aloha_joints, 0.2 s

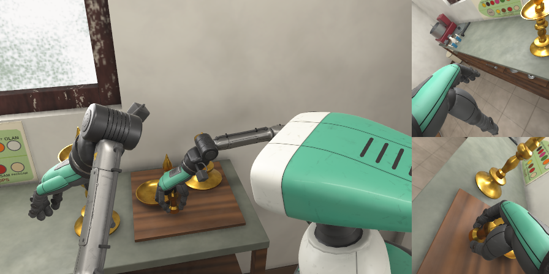R joints 103 77 -88 116 78 -54 19, 543 -256 833, 0 0 -100, 91 42 0, 23, tips 15 24 124, 24 61 125, 7 63 125, -10 41 57, -21 41 52. L joints 118 36 -52 100 72 -114 53, 521 133 1137, 0 0 -100, -100 0 0, 96, tips 15 12 123, 21 -106 124, 4 -106 125, -13 -107 122, -28 -104 102. Torso joints 135. Base. Camera 143 514 1568, 31 -81 -50, -94 -35 -1
[2.059, 0.626, -0.912, 1.738, 1.262, -1.997, 0.925, 1.00, 0.015, 0.012, 0.123, 0.021, -0.106, 0.124, 0.004, -0.106, 0.125, -0.013, -0.107, 0.122, -0.028, -0.104, 0.102, 1.793, 1.344, -1.542, 2.032, 1.360, -0.934, 0.325, 0.24, 0.015, 0.024, 0.124, 0.024, 0.061, 0.125, 0.007, 0.063, 0.125, -0.010, 0.041, 0.057, -0.021, 0.041, 0.052, 0.135, 0.000, 0.000, 0.000]

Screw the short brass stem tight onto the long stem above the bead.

[2.058, 0.626, -0.913, 1.739, 1.261, -1.997, 0.926, 1.00, 0.015, 0.012, 0.123, 0.021, -0.106, 0.124, 0.004, -0.106, 0.125, -0.013, -0.107, 0.122, -0.028, -0.104, 0.102, 1.847, 1.369, -1.473, 2.009, 1.473, -1.028, 0.239, 0.08, 0.016, 0.043, 0.119, 0.022, 0.052, 0.121, 0.006, 0.053, 0.121, -0.010, 0.042, 0.056, -0.021, 0.041, 0.052, 0.135, 0.000, 0.000, 0.000]
